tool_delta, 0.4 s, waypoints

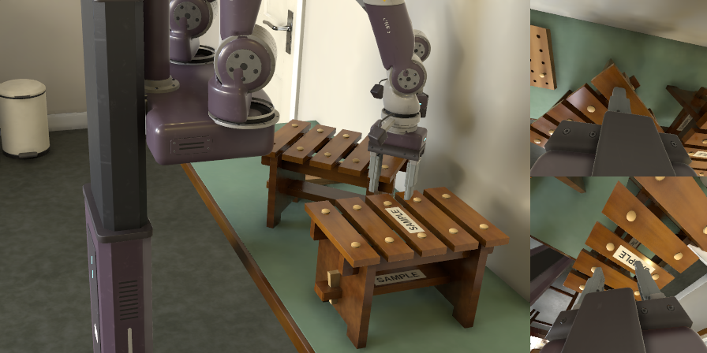R 267 589 1249, 1 100 0, 91 0 -42, 56. L 346 626 1579, 0 100 0, 34 0 -94, 0. Base. Camera 842, 2 42 91, 100 -5 0

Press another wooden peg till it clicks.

R501502501500500500500 L498491489500500502501 B500500500
